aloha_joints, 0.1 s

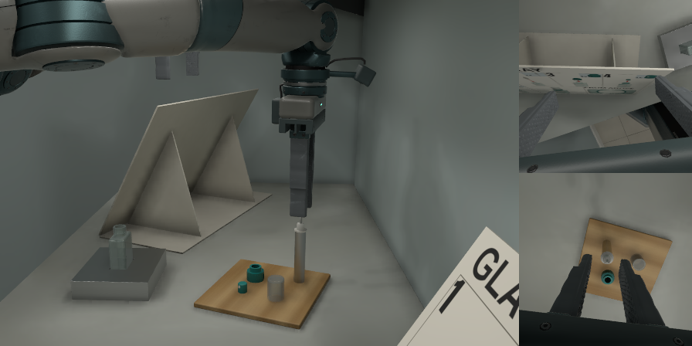R joints 98 -10 -97 52 -78 88 -118, 674 153 135, 0 0 -100, 0 -100 0, 36. L joints 144 62 -112 125 -56 98 -119, 404 332 319, 0 0 -100, 0 -100 0, 128. Torso joints 626. Camera 797 -583 367, -24 94 -24, 97 25 1
[2.505, 1.086, -1.958, 2.188, -0.975, 1.709, -2.082, 1.00, 1.717, -0.180, -1.689, 0.906, -1.369, 1.543, -2.066, 0.28, 0.626]

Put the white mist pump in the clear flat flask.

[2.506, 1.086, -1.958, 2.188, -0.974, 1.709, -2.082, 1.00, 1.711, -0.179, -1.692, 0.908, -1.372, 1.538, -2.065, 0.28, 0.626]
